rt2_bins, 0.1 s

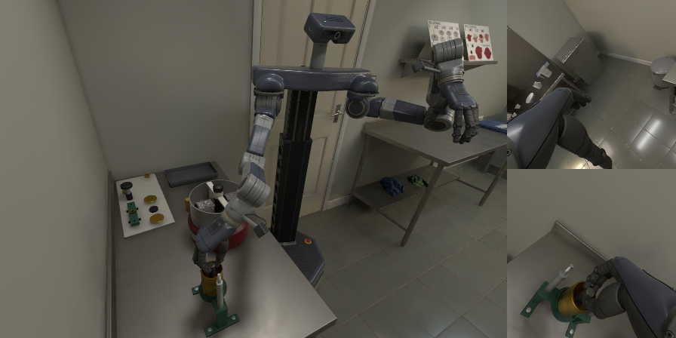R 655 -444 182, 2 -6 -100, 34 -94 6, 9, tips 15 34 124, 24 59 125, 6 58 125, -10 43 56, -22 42 51. L 488 253 498, 0 0 -100, -100 0 0, 96, tips 15 12 123, 21 -106 124, 4 -106 125, -13 -107 122, -28 -104 102. Base. Camera 1101 -406 734, -86 12 -49, 12 99 4

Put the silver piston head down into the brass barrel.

0 128 128 128 128 128 128 220 128 126 128 128 130 128 128 129 128 128 128 128 128 128 128 128 128 128 128 128 128 0 128 128 128 128 128 128 128 128 128 128 128 128 128 128 128 128 128 128
